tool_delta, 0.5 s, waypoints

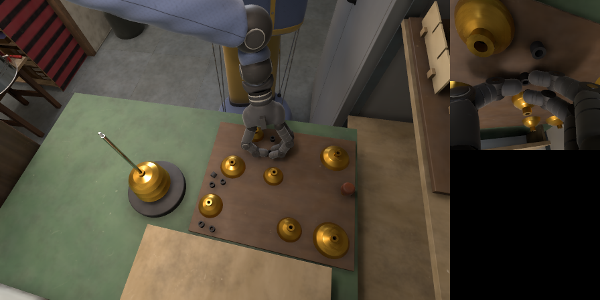R 65 664 331, 14 89 -43, 99 -16 -1, 4, tips 0 -16 159, 15 14 160, -15 8 159. Base. Camera 1624, -9 88 47, 99 10 0

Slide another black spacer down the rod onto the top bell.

R474510445500500500496t500504498i500493497m500499500 B500500500
